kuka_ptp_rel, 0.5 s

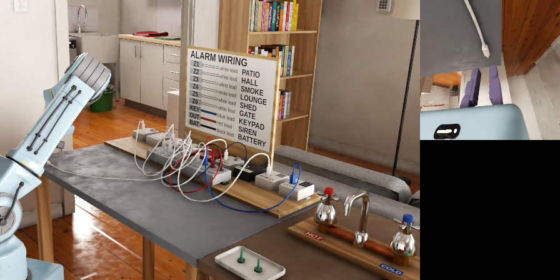R joints 24 45 62 100 -50 45 -27, 591 205 848, 19 38 -91, -89 45 0, 17. Torso joints 357. Base. Camera -759 -726 1344, 93 25 -28, 27 -96 4

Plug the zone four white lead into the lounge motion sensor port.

PTP_REL {A1 -4.15, A2 2.17, A3 -5.53, A4 1.36, A5 -1.90, A6 -6.67, A7 6.61}
